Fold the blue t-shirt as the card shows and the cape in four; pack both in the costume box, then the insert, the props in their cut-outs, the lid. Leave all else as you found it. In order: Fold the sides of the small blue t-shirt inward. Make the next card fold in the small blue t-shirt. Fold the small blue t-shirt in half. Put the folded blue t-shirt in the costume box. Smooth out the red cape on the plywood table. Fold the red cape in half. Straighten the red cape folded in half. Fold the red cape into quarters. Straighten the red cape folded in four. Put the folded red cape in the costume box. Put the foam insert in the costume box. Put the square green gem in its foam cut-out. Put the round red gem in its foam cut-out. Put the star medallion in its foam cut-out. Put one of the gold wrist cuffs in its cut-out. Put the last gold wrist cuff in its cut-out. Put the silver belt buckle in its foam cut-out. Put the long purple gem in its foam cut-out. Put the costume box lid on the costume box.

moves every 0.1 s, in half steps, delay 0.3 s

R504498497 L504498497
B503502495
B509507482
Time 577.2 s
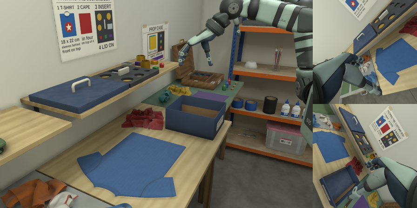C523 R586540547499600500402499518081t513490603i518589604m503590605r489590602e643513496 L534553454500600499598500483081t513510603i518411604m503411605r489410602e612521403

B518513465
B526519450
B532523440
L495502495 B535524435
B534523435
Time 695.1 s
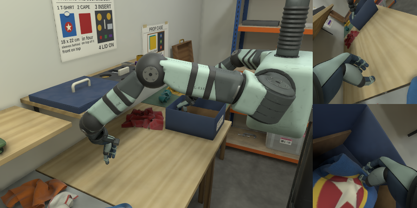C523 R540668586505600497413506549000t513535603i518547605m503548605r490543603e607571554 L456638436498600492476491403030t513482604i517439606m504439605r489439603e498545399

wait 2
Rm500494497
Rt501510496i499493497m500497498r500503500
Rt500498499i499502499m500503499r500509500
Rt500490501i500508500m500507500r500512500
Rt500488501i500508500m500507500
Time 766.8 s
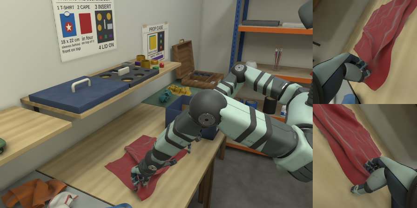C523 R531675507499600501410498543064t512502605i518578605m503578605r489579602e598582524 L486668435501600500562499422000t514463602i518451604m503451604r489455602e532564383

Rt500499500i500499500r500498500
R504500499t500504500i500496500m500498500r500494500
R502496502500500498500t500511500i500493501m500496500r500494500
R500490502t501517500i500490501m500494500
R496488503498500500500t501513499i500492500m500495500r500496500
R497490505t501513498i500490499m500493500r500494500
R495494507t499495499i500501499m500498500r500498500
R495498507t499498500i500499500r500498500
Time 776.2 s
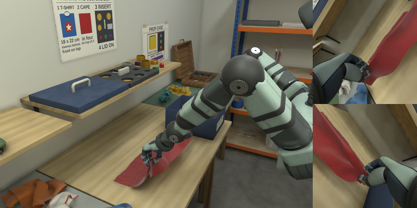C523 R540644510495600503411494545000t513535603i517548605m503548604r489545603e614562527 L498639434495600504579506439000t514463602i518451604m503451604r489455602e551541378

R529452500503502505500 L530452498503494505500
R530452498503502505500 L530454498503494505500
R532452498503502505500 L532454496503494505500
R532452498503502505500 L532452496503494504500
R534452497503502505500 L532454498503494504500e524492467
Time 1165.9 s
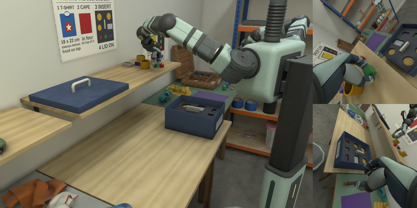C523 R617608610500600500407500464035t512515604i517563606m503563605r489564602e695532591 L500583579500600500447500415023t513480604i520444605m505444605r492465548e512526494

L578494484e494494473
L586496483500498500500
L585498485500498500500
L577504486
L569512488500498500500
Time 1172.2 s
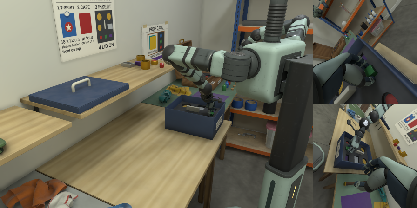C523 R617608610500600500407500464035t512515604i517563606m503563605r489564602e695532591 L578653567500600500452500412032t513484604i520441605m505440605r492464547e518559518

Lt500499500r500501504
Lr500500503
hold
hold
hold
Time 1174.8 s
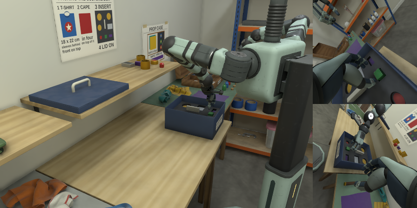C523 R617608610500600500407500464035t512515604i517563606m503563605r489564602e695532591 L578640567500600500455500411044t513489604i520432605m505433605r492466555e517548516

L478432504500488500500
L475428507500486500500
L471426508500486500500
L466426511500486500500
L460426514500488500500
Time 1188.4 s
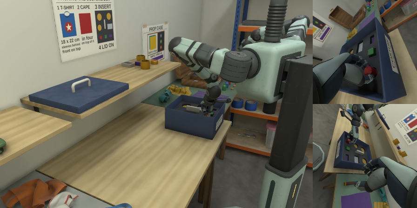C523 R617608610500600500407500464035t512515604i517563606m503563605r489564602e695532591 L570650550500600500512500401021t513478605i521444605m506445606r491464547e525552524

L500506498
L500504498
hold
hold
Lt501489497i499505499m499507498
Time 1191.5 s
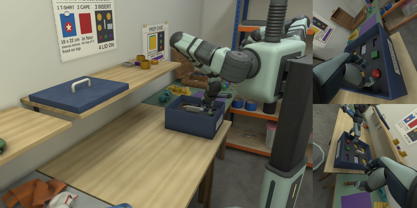C523 R617608610500600500407500464035t512515604i517563606m503563605r489564602e695532591 L570644550500600500512500401036t513485605i520436606m506436606r492467555e526546524

L502496498t499503500i500498500m500498500
L500492498t499506500i500494500m500494500
L498484500t500509500i500491500m500491500
L497476505t500511499i500489499m500490499
L496470509502498500500i500491499m500492499
L492462512t500506500i500495500
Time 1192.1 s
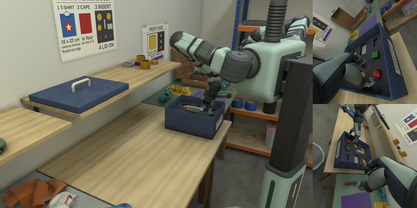C523 R617608610500600500407500464035t512515604i517563606m503563605r489564602e695532591 L570643550500600500512500401041t513487605i520434606m506434606r492467555e526545524

L491454514500498500500
L487448517500498500500
L484444520500498500500e487458464
L482438522500498500500e486458460
L477432527500498500500e487456454
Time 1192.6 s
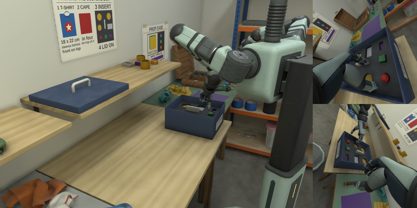C523 R617608610500600500407500464035t512515604i517563606m503563605r489564602e695532591 L568634554500600500513500401064t513499605i520422605m506423605r492467555e526536521

L473430530502498500500e488460451
L470430533502498500500e488464451
L468428533500498500500e491470457
L466428535500496500500e494474460
L464430536e495480466
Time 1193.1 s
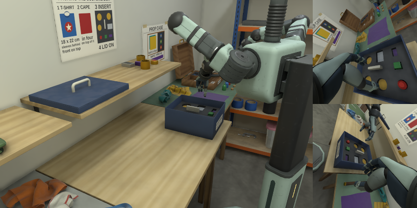C523 R617608610500600500407500464035t512515604i517563606m503563605r489564602e695532591 L562615562500600501515501401064t513499605i520423605m506423605r492467555e522522506

L460434537500498500500
L459436537
L459440539500498500500
L457446539
L455452540500498502500
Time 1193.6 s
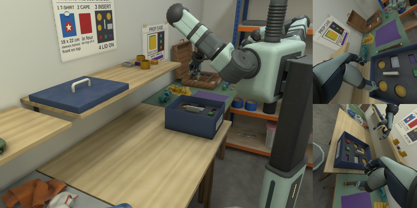C523 R617608610500600500407500464035t512515604i517563606m503563605r489564602e695532591 L553598572500600500517500401064t513499605i520423605m506423605r492467555e521517498

L453458542500496502500
L452464544500496500500
L450468547502496500500
L449470549502496500500
L445472550500494500500
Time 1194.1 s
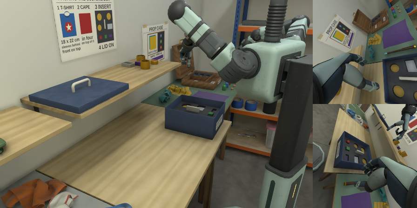C523 R617608610500600500407500464035t512515604i517563606m503563605r489564602e695532591 L541584583499600500519500402064t513499605i520423605m506423605r492467555e523514497

L441476553
L441480553502496502500
L439484551502494502500
L439490549500494500500
L440498545500496500500
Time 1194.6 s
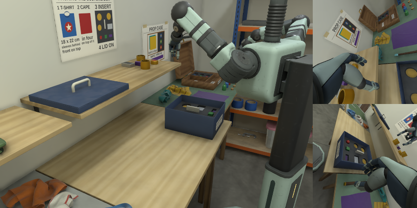C523 R617608610500600500407500464035t512515604i517563606m503563605r489564602e695532591 L526576598500600500523500403064t513499605i520423605m506423605r492467555e527516505

L443504540
L448508535502498502500
L453512530
L458514525502498500500
L465512519502498500500
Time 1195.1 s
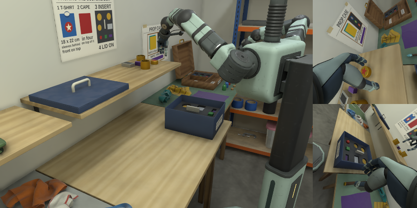C523 R617608610500600500407500464035t512515604i517563606m503563605r489564602e695532591 L509575613500600499527499404064t513499605i520423605m506423605r492467555e535527523

L473506516504498501500
L482504510502500502500
L488504502500500502500
L494506493e482506493
L498504490e486496493
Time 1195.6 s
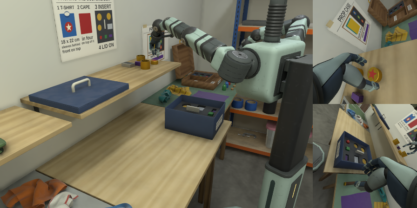C523 R617608611500600500407500464035t512515604i517563606m503563605r489564602e695532591 L499578621500600501528501404064t513499605i520423605m506423605r492467555e539546533

Le494500499
hold
hold
hold
hold
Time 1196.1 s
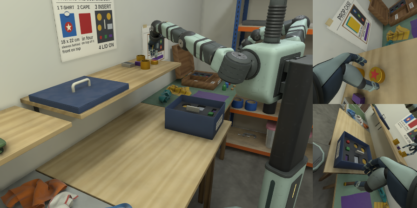C523 R617608610500600500407500464035t512515604i517563606m503563605r489564602e696533591 L498580621499600500528500404064t513499605i520423605m506423605r492467555e537546532

L502500491
L502502491500500500500
L500504492
L500510492500500498500
L502510491e496496499
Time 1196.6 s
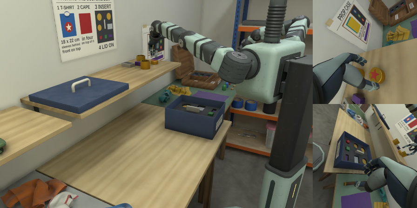C523 R617608610500600500407500464035t512515604i517563606m503563605r489564602e695533591 L498580622499600501528501404064t513499605i520423605m506423605r492467555e537546532

L502512489e495482497
L502508489500498500500e498486498
L502510489e496494499
L502510491
L502512491
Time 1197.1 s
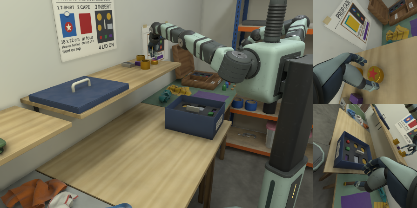C523 R617608610500600500407500464035t512515604i517563606m503563605r489564602e695532591 L497583621500600500528500404064t513499605i520423605m506423605r492467555e537544531

L503510493
L503510493
L503512493
L501510494
L501510494
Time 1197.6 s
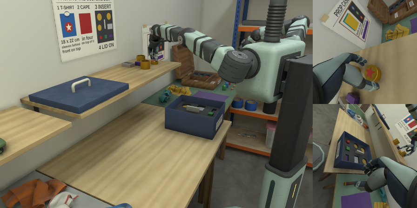C523 R617608610500600500407500464035t512515604i517563606m503563605r489564602e695532591 L497586621500600500529500404064t513499605i520423605m506423605r492467555e536542531

L503506493
L503504493
hold
hold
hold
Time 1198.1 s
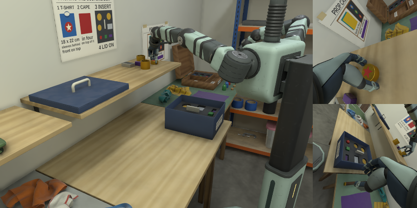C523 R617608610500600500407500464035t512515604i517563606m503563605r489564602e695532591 L497588621500600500529500404064t513499605i520423605m506423605r492467555e536543531

hold
Li500501500m500502500
Lt500496500i500504500m500505500
hold
Li500504500m500505500
Lt500497500i500504500m500505500
Lt500497500i500504500m500505500
Lt500497500i500504500m500505500
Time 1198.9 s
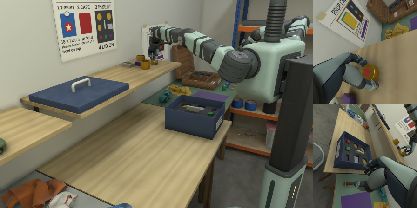C523 R617608610500600500407500464035t512515604i517563606m503563605r489564602e695532591 L497588621500600500529500404057t513496605i520426605m506427605r492467555e536543531

Lt500496500i500505500m500505500
Li500505500m500505500
Lt500496500i500505500m500505500
Lt500501500i500505500m499500500
Li500505500
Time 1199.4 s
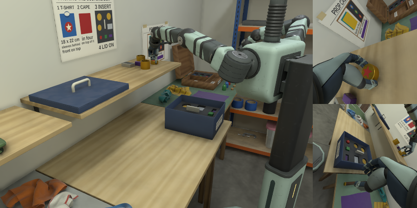C523 R617608610500600500407500464035t512515604i517563606m503563605r489564602e695532591 L497588621500600500529500404045t513492605i520433605m506435605r492467555e536543531

Lt500498500i500501500m500502500
Lt500491499i500502499m500505499r500500499
Lt501485499i500504499m500507499r500500497
Li500505499m500506498
Lt501486498i499507499m500508498
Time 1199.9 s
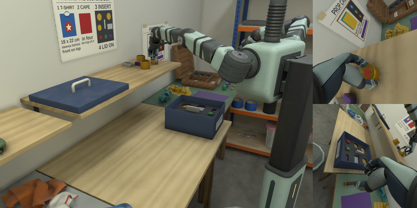C523 R617608610500600500407500464035t512515604i517563606m503563605r489564602e695532591 L497588621500600500529500404043t513492605i520437605m505437605r492467555e536543531

Lr500500498
Lr500500498
Lr500500498
hold
Lt500486499r500500498
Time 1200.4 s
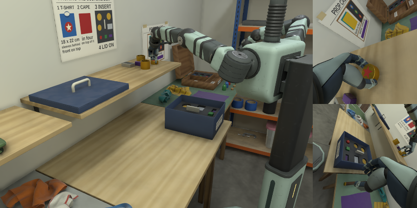C523 R617608610500600500407500464035t512515604i517563606m503563605r489564602e695532591 L497588621500600500529500404041t513491604i520437605m505437605r492466551e536543531

hold
L502496491
L502492491r500499499
L502486491
L504480491
L506476489
L507476486r500499499
L511480484
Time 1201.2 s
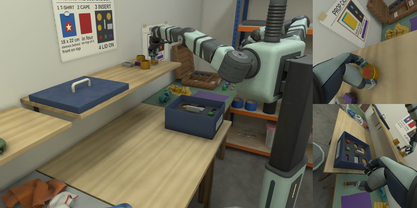C523 R617608610500600500407500464035t512515604i517563606m503563605r489564602e695532591 L498586621500600500529500404041t513491605i520437605m505437605r492466548e536541530

L516488480
L525494472
L536498464500498500500
L549496458
L559496449
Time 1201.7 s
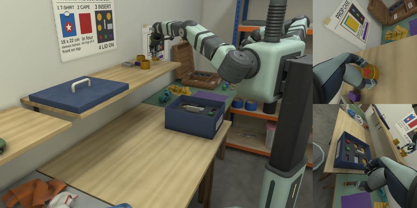C523 R617608610500600500407500464035t512515604i517563606m503563605r489564602e695532591 L501582618500600500529500404041t513491605i520437605m505437605r492465547e538529526

L566496444
L568498441500498500500
L567500439
L566500442
L560498445500498498500
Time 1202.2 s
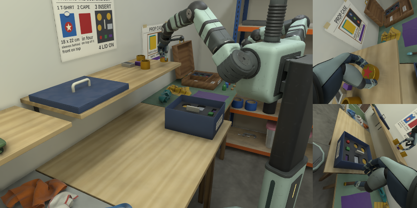C523 R617608610500600500407500464035t512515604i517563606m503563605r489564602e695532591 L515582606500600500530500405041t513491605i520437605m505437605r492465547e547509515

L553498448
L545504450498498500500
L540512453498496500500
L534524454500496498500
L532536455500496498500
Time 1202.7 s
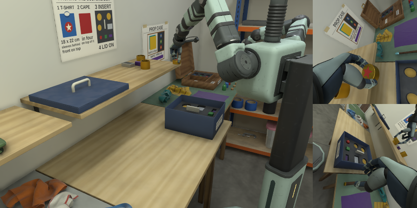C523 R617608610500600500407500464035t512515604i517563606m503563605r489564602e695532591 L531582593500600500531500405041t513491605i520437605m505437605r492465547e554500507

L529546453500496500500
L529554453500496500500
L527562454500496500500
L523570454500494500500e497514525
L522572457500494500500e477522529
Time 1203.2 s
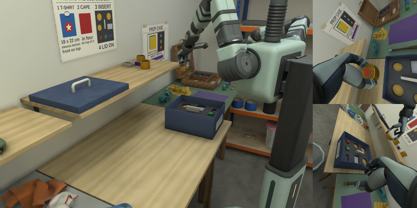C523 R617608610500600500407500464035t512515604i517563606m503563605r489564602e695532591 L541591580500600500535500406041t513491605i520437605m505437605r492465547e560496503

L520572459500496500500e476528533
L517570462500496500500
L515566464500496500500
L513564465500496500500e478540543
L512566467500496500500e466548544
